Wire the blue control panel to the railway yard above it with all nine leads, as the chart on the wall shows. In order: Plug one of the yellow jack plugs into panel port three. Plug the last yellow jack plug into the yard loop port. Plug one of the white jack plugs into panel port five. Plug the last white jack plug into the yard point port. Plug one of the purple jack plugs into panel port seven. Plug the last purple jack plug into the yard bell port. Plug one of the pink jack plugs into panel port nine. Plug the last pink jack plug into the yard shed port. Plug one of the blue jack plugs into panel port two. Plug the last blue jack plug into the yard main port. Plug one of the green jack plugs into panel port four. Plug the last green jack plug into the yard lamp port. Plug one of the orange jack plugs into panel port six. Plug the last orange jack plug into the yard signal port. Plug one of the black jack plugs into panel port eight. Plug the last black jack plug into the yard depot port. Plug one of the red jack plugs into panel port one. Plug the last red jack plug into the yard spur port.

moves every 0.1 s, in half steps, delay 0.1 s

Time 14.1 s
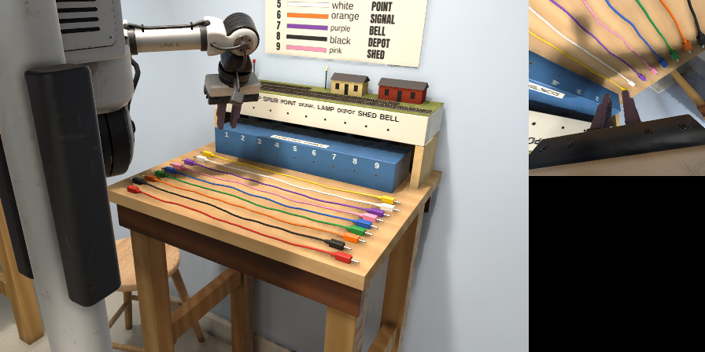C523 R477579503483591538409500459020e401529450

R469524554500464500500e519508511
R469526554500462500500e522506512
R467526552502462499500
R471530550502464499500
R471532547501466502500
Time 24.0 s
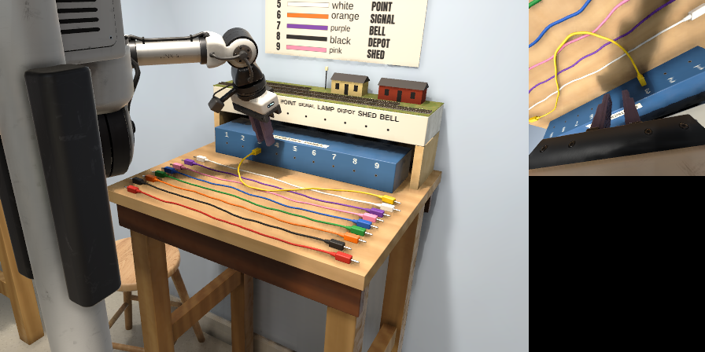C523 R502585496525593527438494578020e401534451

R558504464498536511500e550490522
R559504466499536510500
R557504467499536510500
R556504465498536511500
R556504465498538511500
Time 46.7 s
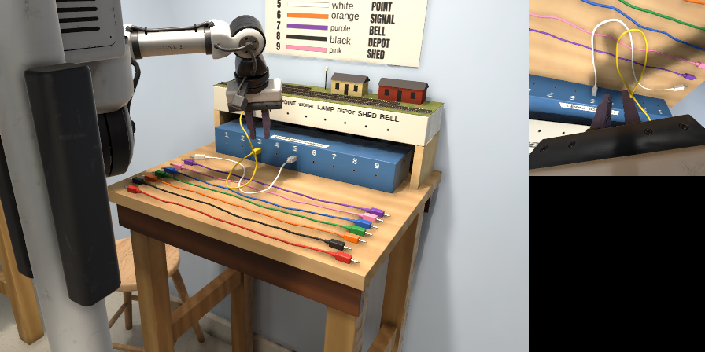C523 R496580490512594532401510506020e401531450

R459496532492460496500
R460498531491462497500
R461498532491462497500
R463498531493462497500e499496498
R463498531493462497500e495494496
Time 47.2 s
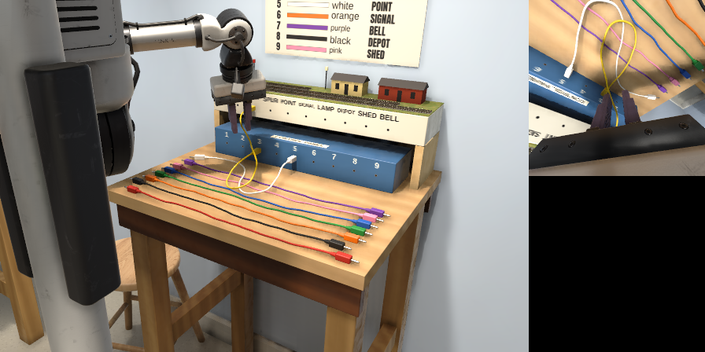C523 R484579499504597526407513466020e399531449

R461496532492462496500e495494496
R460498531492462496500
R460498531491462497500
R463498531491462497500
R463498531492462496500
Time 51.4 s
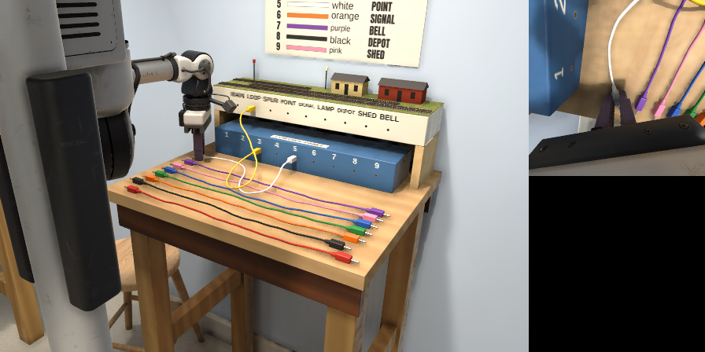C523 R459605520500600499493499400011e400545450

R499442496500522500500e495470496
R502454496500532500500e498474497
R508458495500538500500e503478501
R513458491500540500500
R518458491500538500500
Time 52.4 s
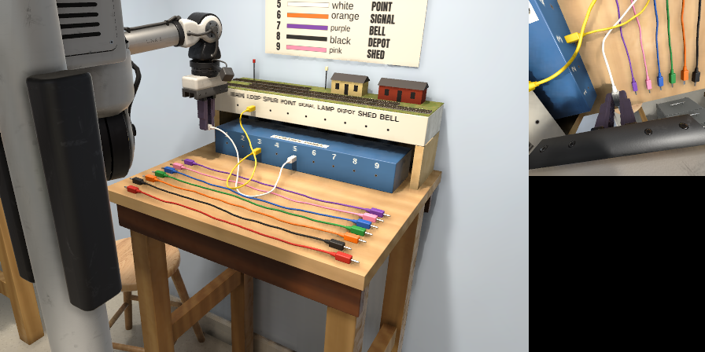C523 R465583516500600500440500420011e402535451

R536482486500538500500e517490508
R539484486499538498500e517496508
R541486485499538498500e521496510
R540486484500538500500e520494508
R538486485500538500500e520496508
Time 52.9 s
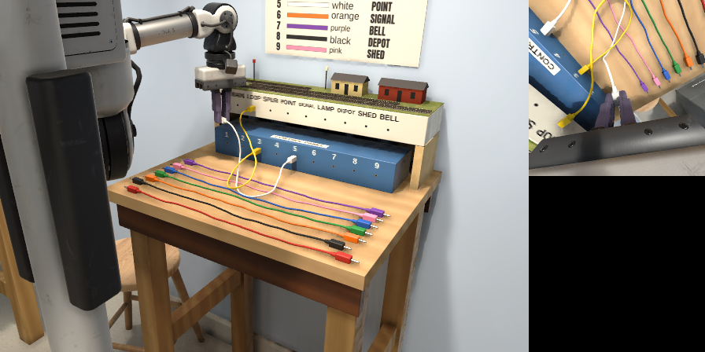C523 R475578512501600500416501446011e406532453

R540486484500538500500e519494507
R540488484500538500500
R541488485500538500500
R539488486500538500500
R539488486500538500500
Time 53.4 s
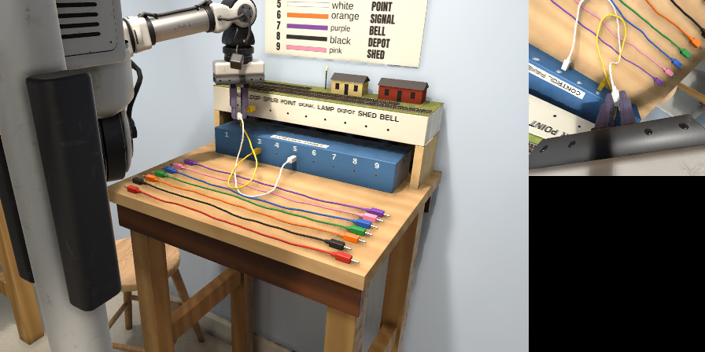C523 R487574507501600500401501483011e414531456

R540488488500538500500
R541490490500538500500e530494509
R542492491500538500500e532490508
R544494495500538500500
R542498501500538500500
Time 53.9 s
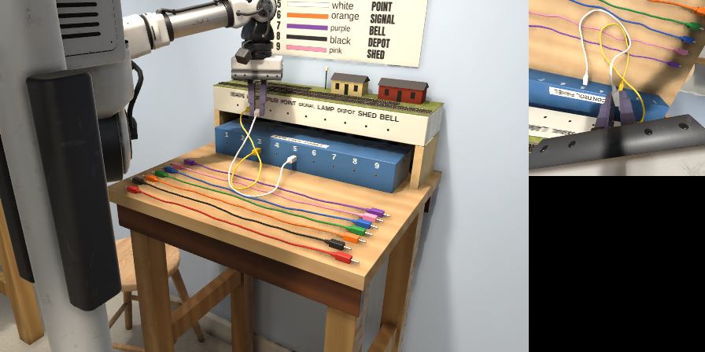C523 R497572504501600500401501515011e420530458

R542504509500538500500
R537510516500538500500
R533514524502536499500
R526518528502526499500
R520518527500514500500
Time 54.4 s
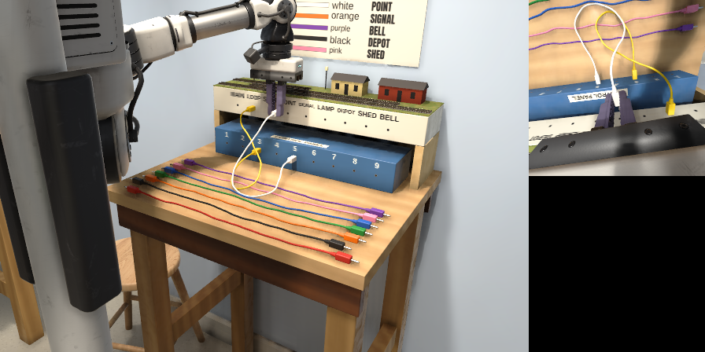C523 R507573507501600500412501548011e430532460

R511512517
Re502494499
R498500501502500499500
hold
hold
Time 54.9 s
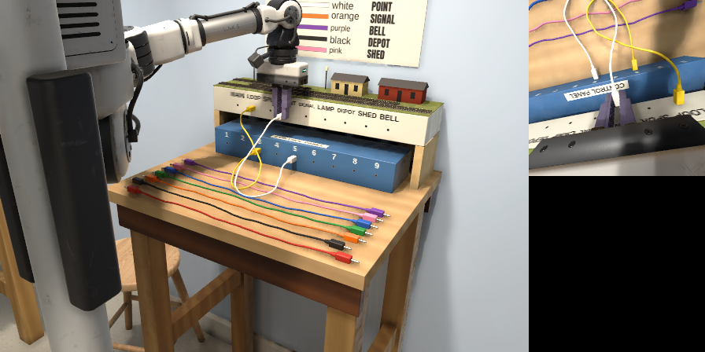C523 R509576511502600500416501554011e434532461

hold
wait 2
R502500503
R504500507
R505500508
R505500508
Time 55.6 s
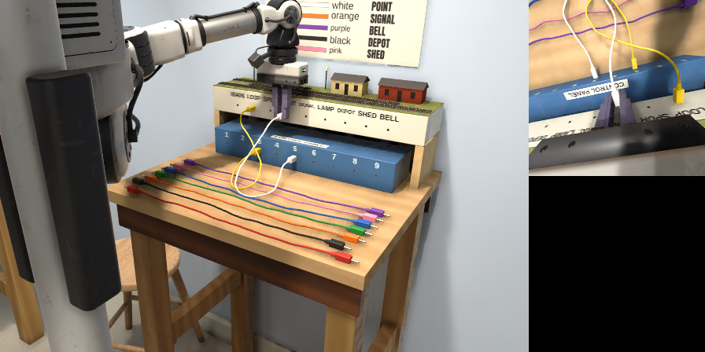C523 R510576512502600500416502554011e436532461

R505500508
R505500508
R507500510
R508500512
R508500512
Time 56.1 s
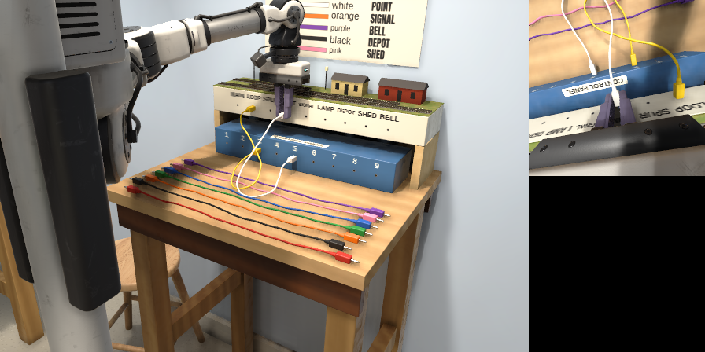C523 R511576514502600500416501554011e438532461

R509500513
R510500515
R509500513
R504500507
R502500503
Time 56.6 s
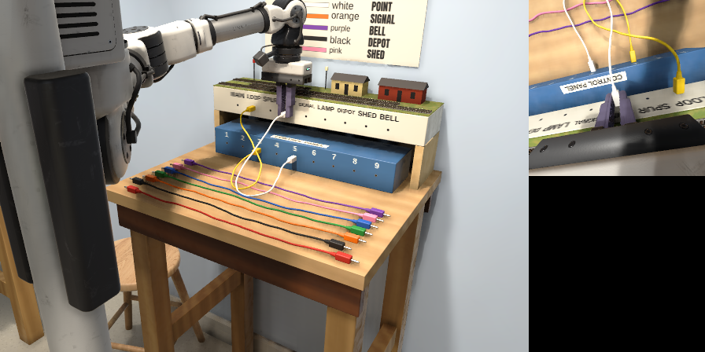C523 R512576515501600499416501554011e441532462

R500500500
hold
hold
R502498499500500500515
R502498499500500500509
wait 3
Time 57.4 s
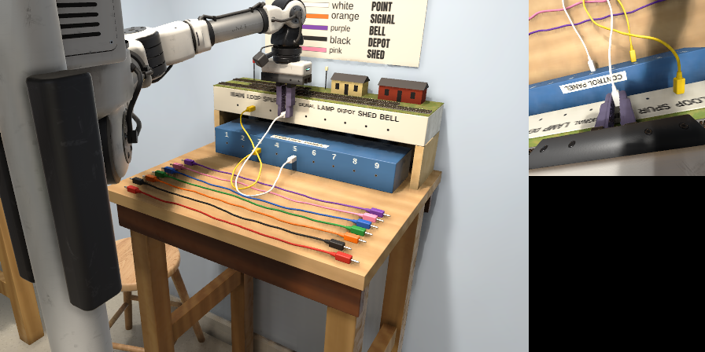C523 R512576515501600500416501554011e440532462

hold
hold
R498502501
hold
hold
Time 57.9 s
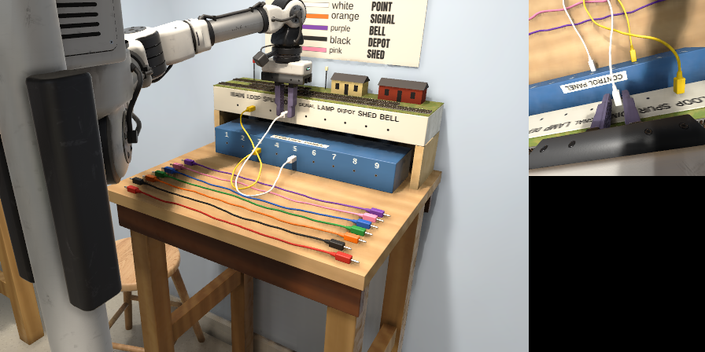C523 R512576515502600500416501554020e440532462

hold
R495480484500506500500
R492462467501512497500
R500464452503522493500e461484495
R513482444502530492500e466496496
R527498442501536490500e475508498
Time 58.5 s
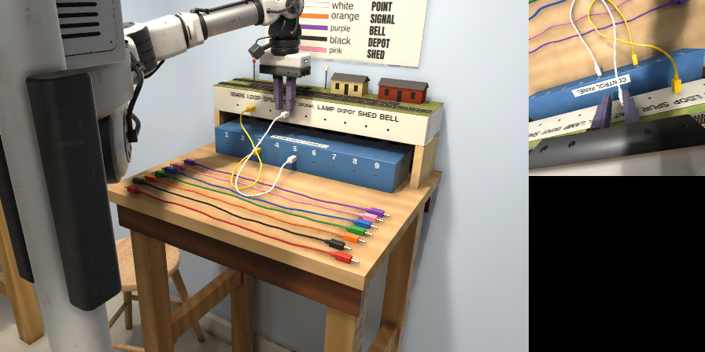C523 R512569508505600501423503564020e433530461

R535508444501536490500
R538514444501536490500
R538518444502536489500
R537520447502536489500
R537518447501536490500e498520501
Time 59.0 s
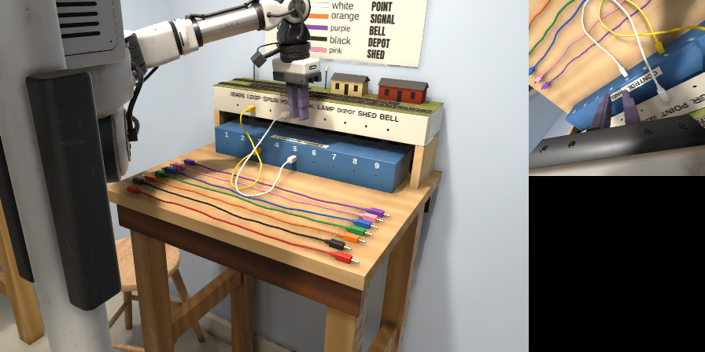C523 R521572492515599500449508585020e430536461

R539518446501536490500e504522502
R539520446502536489500e504526502
R539520446502536489500e506522501
R539520446501536490500
R539518446501536490500
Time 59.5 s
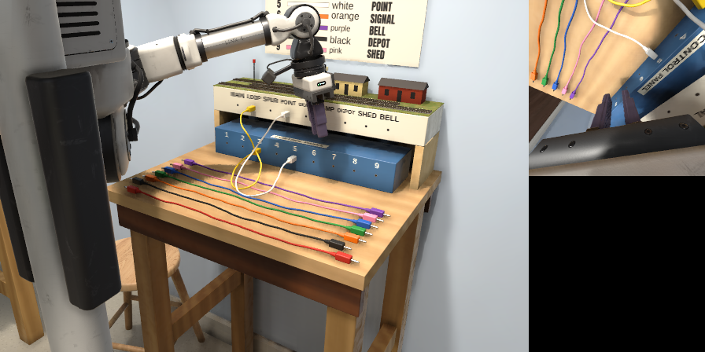C523 R531578478524597496480509598020e432542461

R539516446502536489500
R536518445502536489500
R536518445502536489500e514522500
R536520445501536490500e517518501
R536520445501536490500
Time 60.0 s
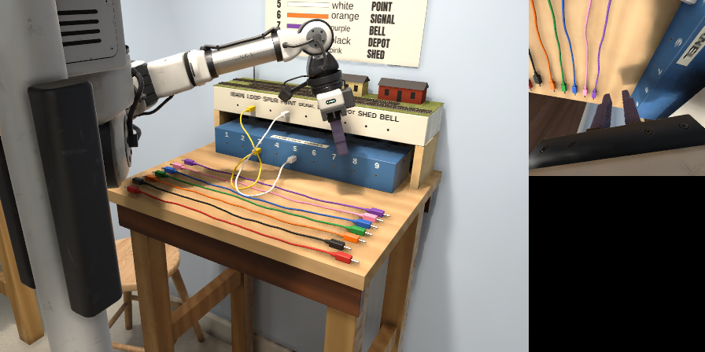C523 R541582463531595489515507599020e436548462

R536522445502536489500
R536520445502536489500
R534526446502536489500
R534530449502534489500
R527532461502526492500
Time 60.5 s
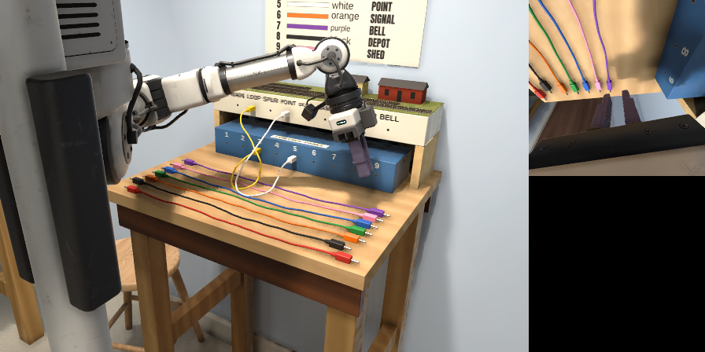C523 R550587450534592480544503590020e442555462

R517530472499516496500e515516497
R507518486501508497500
hold
R500500500500500500500
hold
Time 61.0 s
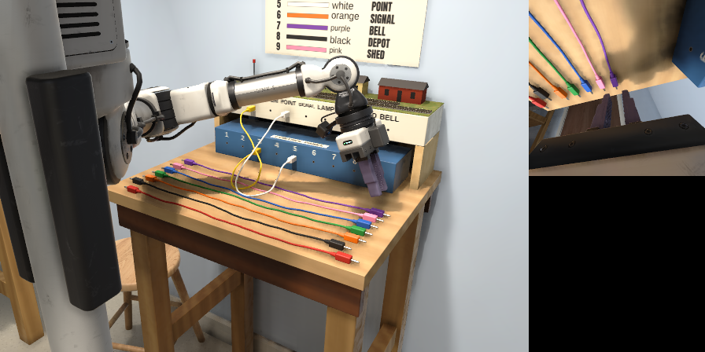C523 R554593444535591477556499583020e444559461

hold
hold
hold
R502514499500500500497
R502530496
R501540497498498501507
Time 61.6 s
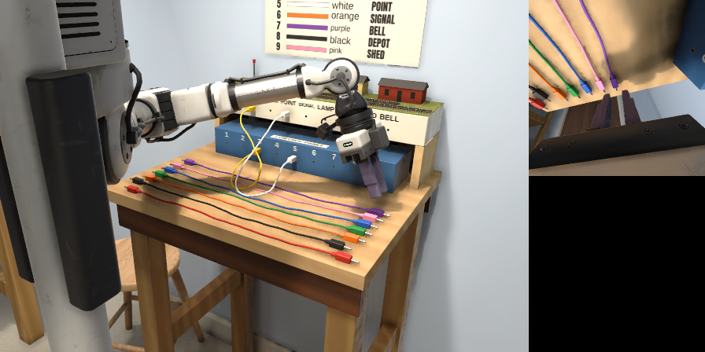C523 R554596443535591476556500583020e445561461

R500538500
R500530500
R500524500
hold
R500504500
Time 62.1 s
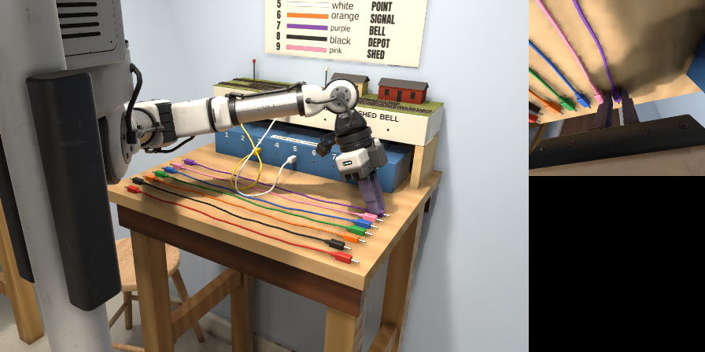C523 R554603443535591476555501583017e444565460

hold
R500500500500500500483
hold
hold
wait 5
R500474500500496500500e501480504
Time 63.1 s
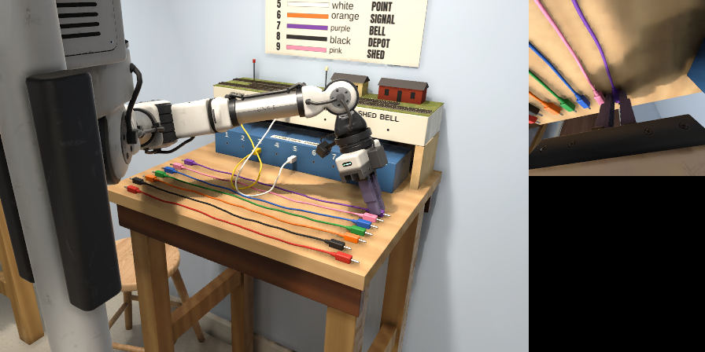C523 R554603443535591476555501583011e444565460

R501452502500490500500e500468507
R498448504500480500500
R496458508500470500500
R490462514500464500500
R486468519500462500500
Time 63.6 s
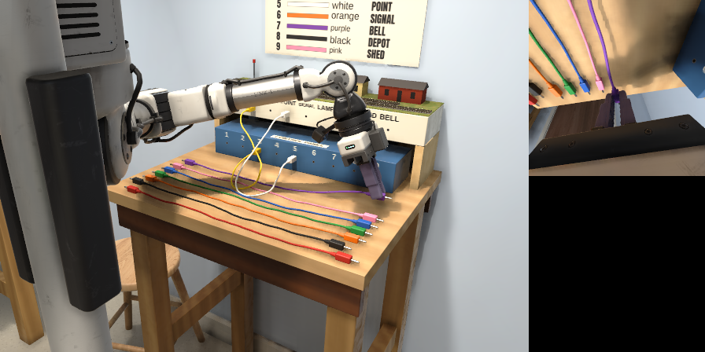C523 R554593445538591483540501592011e442558461

R481474522500462500500e475478502
R476478525500464500500
R473484528500464500500
R472490530500462500500
R472494530500462500500
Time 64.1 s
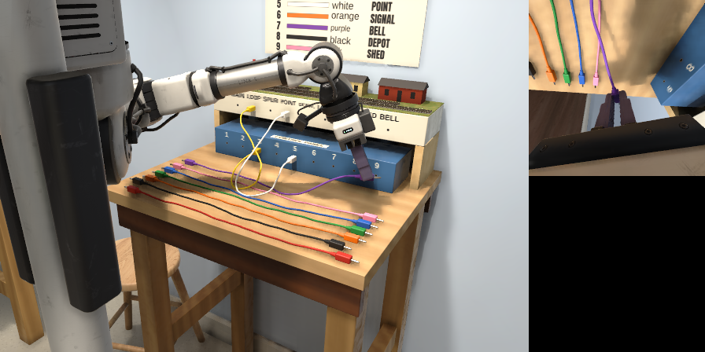C523 R548587450542591495510501600011e436555461

R469498530500464500500
R469500530501464502500e472488497
R470502531501462502500e475486498
R470502531500462500500e476492496
R471504533500464500500e476496496
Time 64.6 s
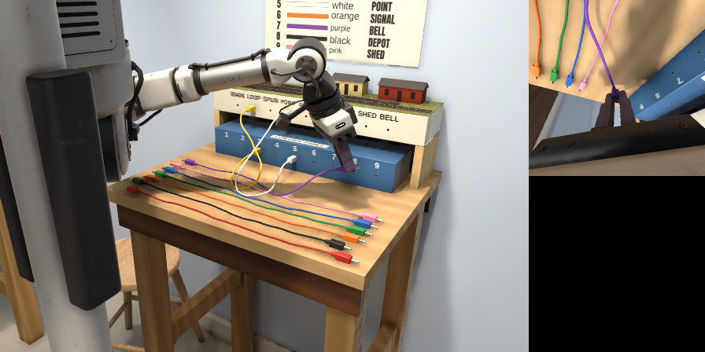C523 R540586459540591511471501596011e427552460

R473506535500464500500
R474508534500462500500
R478510536500462500500
R482512538501462502500
R486516538501464502500
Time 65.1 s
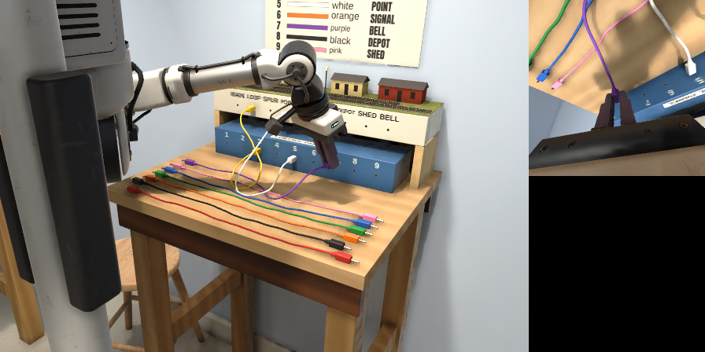C523 R533588468535591522443501582011e424552459

R493518536500464500500
R500522533500462500500e519500504
R506524532500464500500e525500505
R513524530502476499500e527504504
R515522526500488500500
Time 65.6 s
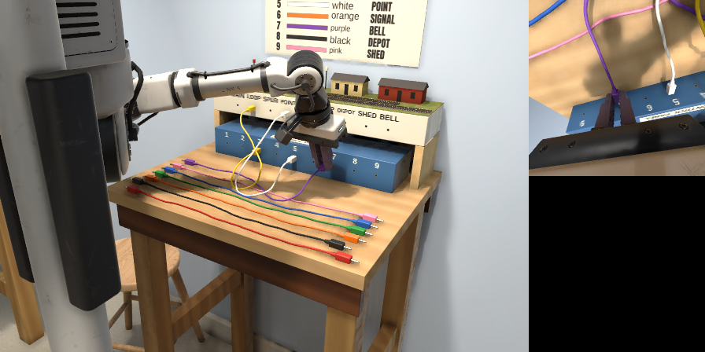C523 R532593477525591532419501559011e428553460

R510512515
hold
R500500500502500499500
hold
hold
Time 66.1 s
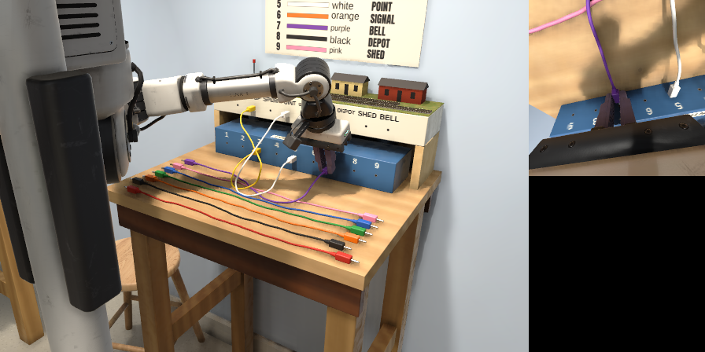C523 R534596481523591534416501554011e431554461

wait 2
R501500502
R502502503
R504502507
R507500507
R507500507
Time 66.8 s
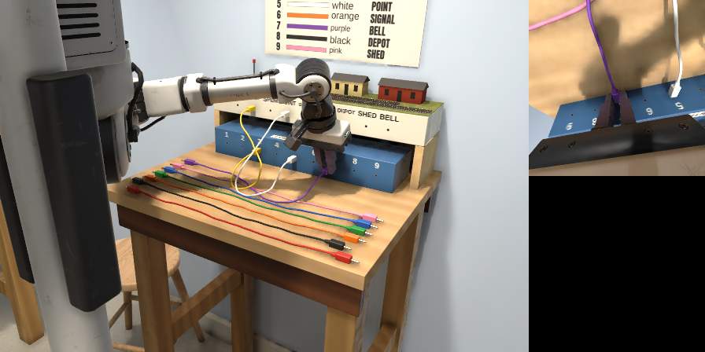C523 R535597482523591534416501554011e431554461

R505500508
R505500511
R508500512
R508500512
R508500512
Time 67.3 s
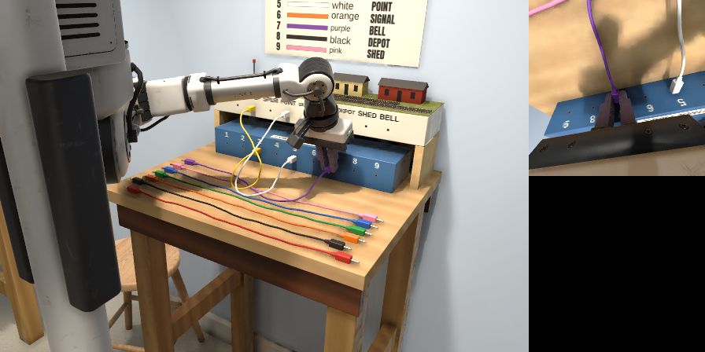C523 R536597484523591534416501554011e433554461

R509500513
R510500515
hold
R503500505
R500500500
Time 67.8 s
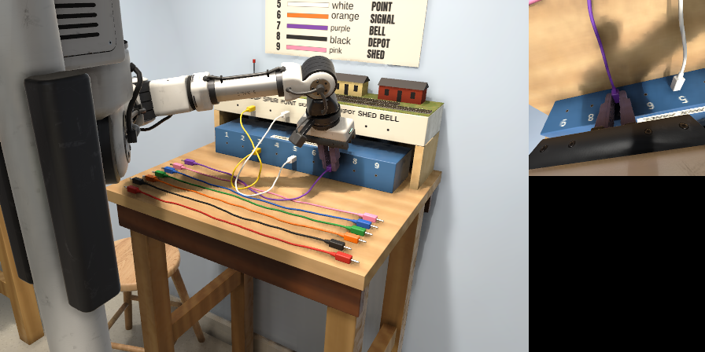C523 R537597485522592533416501554011e434554461

R499500498
hold
hold
R499500498500500500514
R499500498500500500509
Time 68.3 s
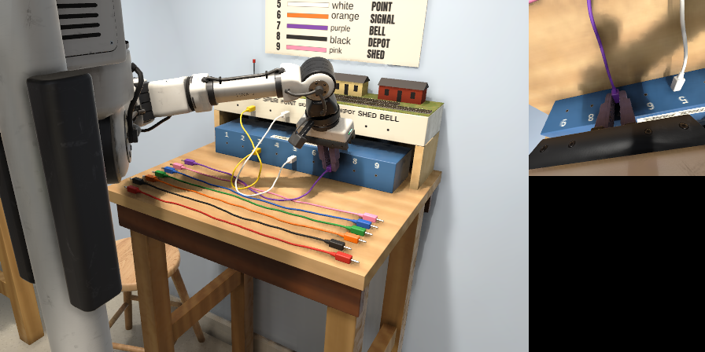C523 R537597485523591534416501554011e433555461

hold
R500500500
hold
hold
hold
R500500500500500500505
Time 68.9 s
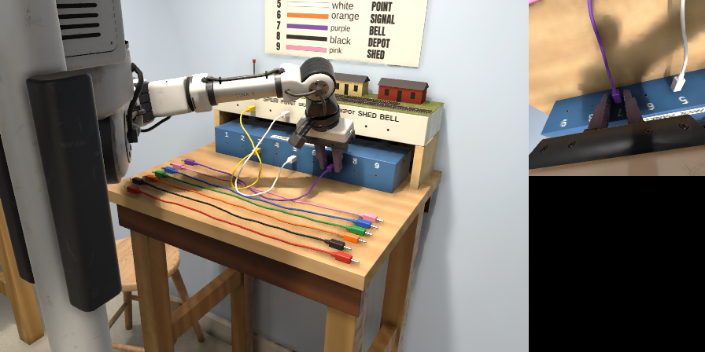C523 R537597485523591534416501554020e433555461

hold
hold
R487480480e486484500
R473460458498498501500
R459448453497488499500
R452448455494478499500
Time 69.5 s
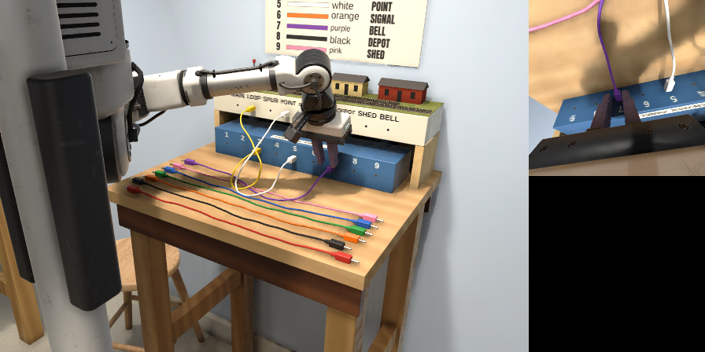C523 R532590478522591534414502551020e430551461

R441456469489470498500
R432464485487466499500e457486492
R425478506487462499500e455490489
R425490521489462498500e452500486
R427498534489462498500e454508485
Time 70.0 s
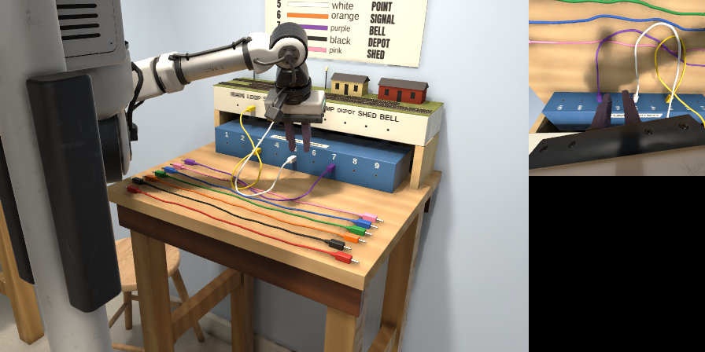C523 R516582475514594531403506525020e421549459

R427504538487462499500e449492484
R431506541487462499500e447474482
R431504541489464498500e455480482
R431506541489464498500e459498481
R431508541489462498500e465508483
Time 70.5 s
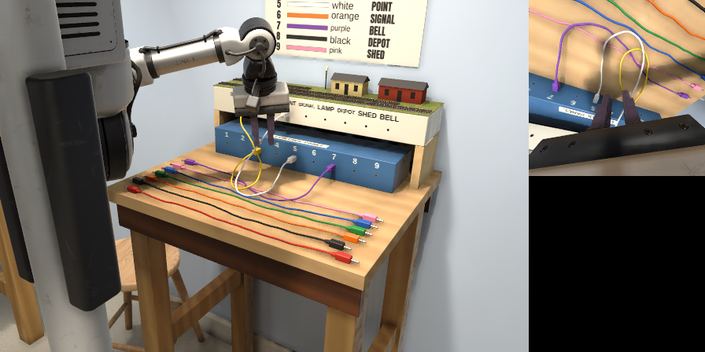C523 R497583485507597524401509490020e408546454

R431504541490462499500
R431508538490464499500e467492483
R433504539489464498500e465470483
R433504539489464498500e473478484
R433504539489462498500e477494487
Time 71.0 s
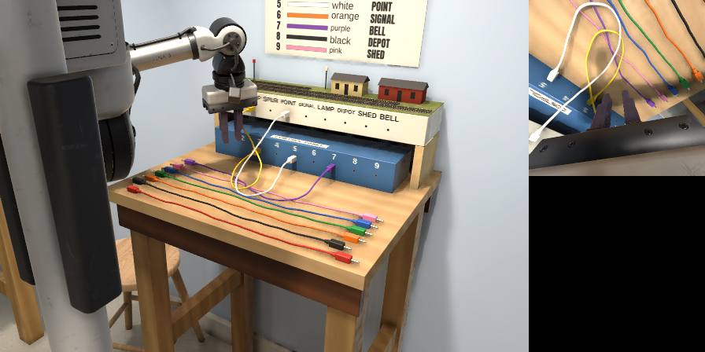C523 R479584496502599515410508456020e398545449

R433508539489462498500
R433508539490464499500
R434508538490464499500
R436518537489464498500e491508494
R441528534489466498500e491506494
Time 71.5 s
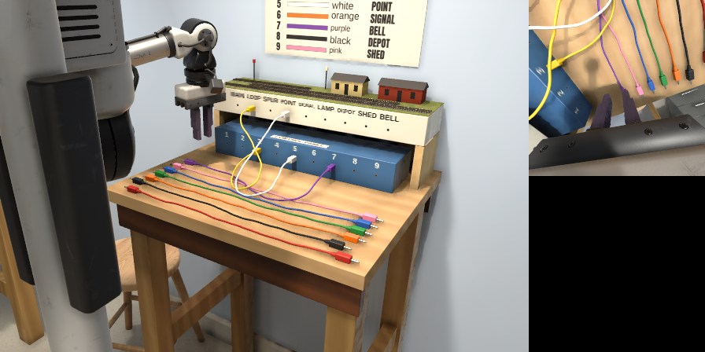C523 R461587507500600505431503428020e394546446

R459534522493474500500e495510496
R479536511496484501500
R493524504500492500500
hold
hold
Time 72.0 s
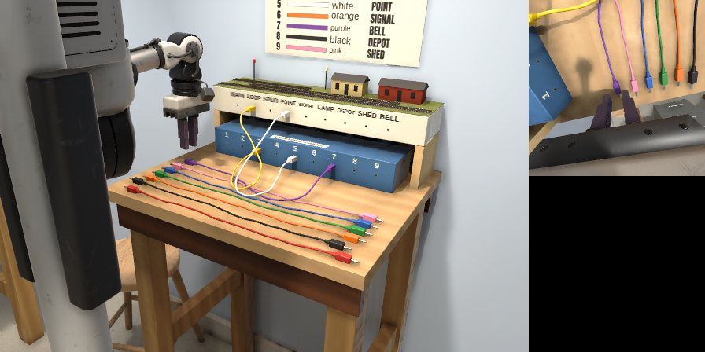C523 R454594511500600500444500417020e392549445

hold
hold
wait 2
R500516500498496501500
R502532499498490501500
R502540499500490500500
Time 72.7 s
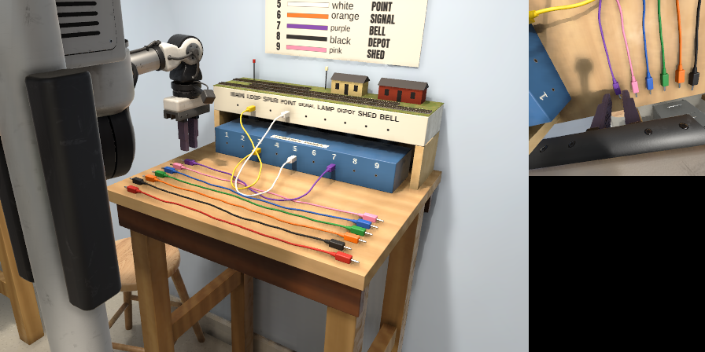C523 R454597511500600499447499415020e393551445

R500540500500492500500
R500534500
R500524500500498500500
R500514500
hold
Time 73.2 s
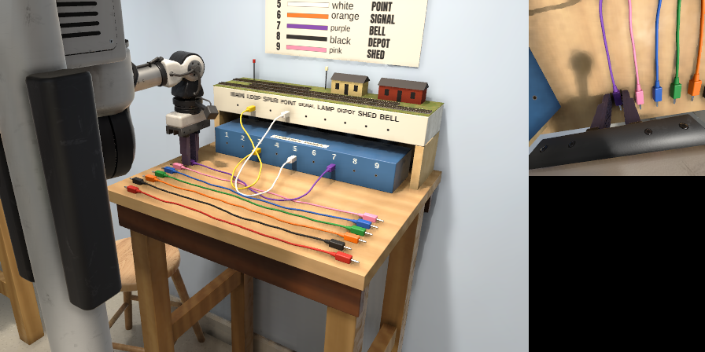C523 R454605511500600499450499413020e393555445

hold
R500500500500500500480
hold
hold
hold
hold
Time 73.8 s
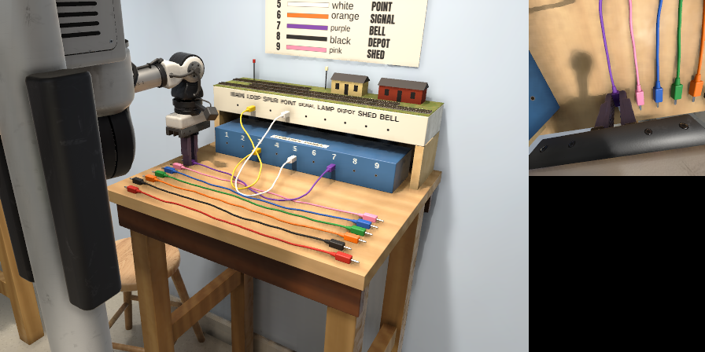C523 R454605511500600499450499413011e393555445

hold
R500468500500504500500e499480503
R503434498500510500500e502460506
R518412491500522500500e505452508
R535412484500532500500e510438512
R558428476500538500500
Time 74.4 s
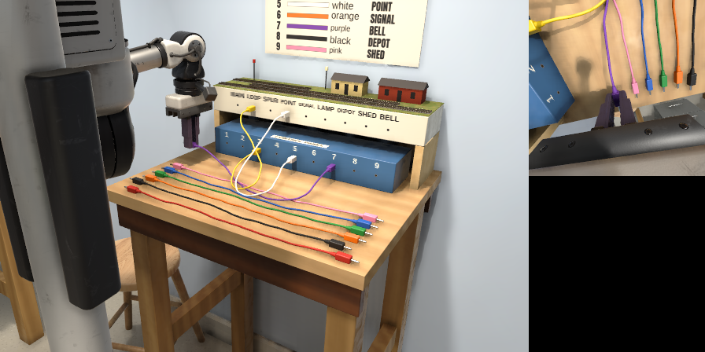C523 R456591510500600500441500420011e393548446

R579446467500538500500e532452520
R592468461499538498500e538464521
R595480459499538498500
R597486458499540498500
R597486458500540500500
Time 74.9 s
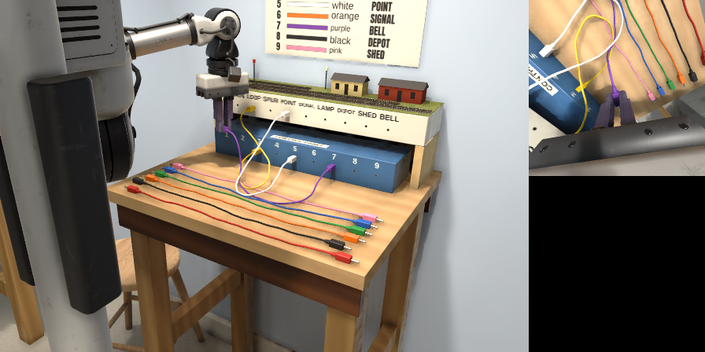C523 R478580500500600500416500445011e402538451

R599486457500538500500e560488525
R599486457500538500500e567486525
R597486458499538498500e568492523
R598486460499538498500e574494521
R598486460500538500500e576490517
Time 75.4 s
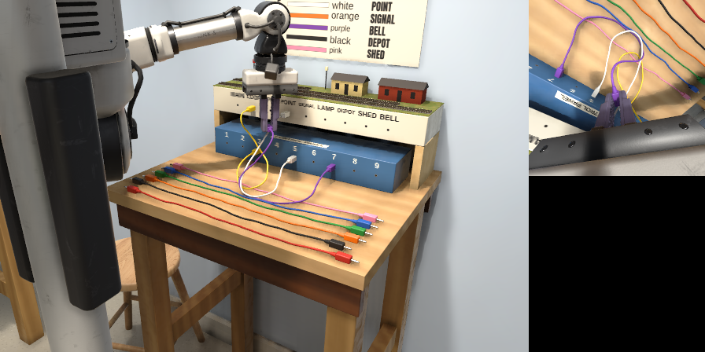C523 R504576489501600499402500479011e419535458

R597486458502538499500e578486513
R597486458502538499500
R597484458499540498500
R597484458499540498500
R597488458500538500500e592488497
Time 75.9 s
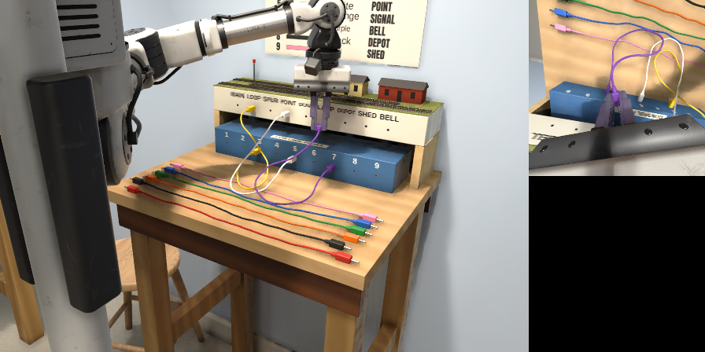C523 R530572477501600499401501515011e440533462

R600490463502538499500e593484492
R601494475502538499500e594490486
R592508497502536499500e590502484
R578522521500532500500e579508482
R552526533499522498500
